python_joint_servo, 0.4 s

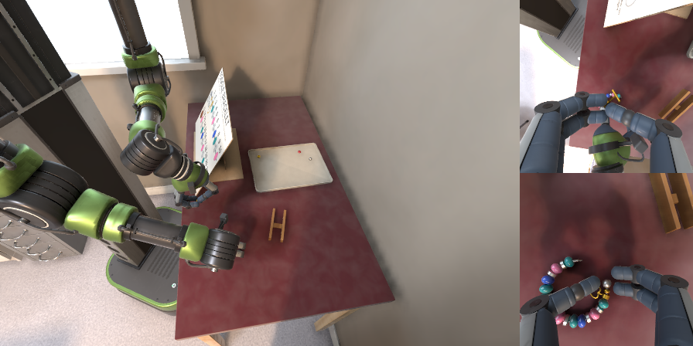R joints -12 9 65 24 -101 -1, 452 -44 6, 16 41 -90, 98 3 19, 14, tips 0 -16 130, 12 15 131, -12 15 130. L joints -53 -6 107 -41 -98 -96, 342 -7 142, 0 0 -100, 79 61 0, 0, tips 0 8 129, 12 -7 131, -12 -5 130. Torso joints 755. Base. Camera 625 -303 732, -20 61 -77, 94 35 2
right.servo_j([-0.214, 0.151, 1.139, 0.412, -1.760, -0.024])
right.gripper.move(0.014)
right.move_thumb(0.000, -0.016, 0.130)
right.move_index(0.012, 0.015, 0.131)
right.move_middle(-0.012, 0.015, 0.130)
left.servo_j([-0.928, -0.111, 1.865, -0.712, -1.716, -1.683])
left.gripper.move(0.000)
left.move_thumb(0.000, 0.008, 0.129)
left.move_index(0.012, -0.007, 0.131)
left.move_middle(-0.012, -0.005, 0.130)
torso.move(0.755)
base.move(0.000, 0.000, 0.000)

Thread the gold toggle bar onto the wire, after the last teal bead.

right.servo_j([-0.217, 0.149, 1.141, 0.410, -1.755, -0.021])
right.gripper.move(0.009)
right.move_thumb(0.000, -0.011, 0.130)
right.move_index(0.012, 0.010, 0.131)
right.move_middle(-0.012, 0.010, 0.130)
left.move_thumb(0.000, 0.006, 0.128)
left.move_index(0.012, -0.004, 0.129)
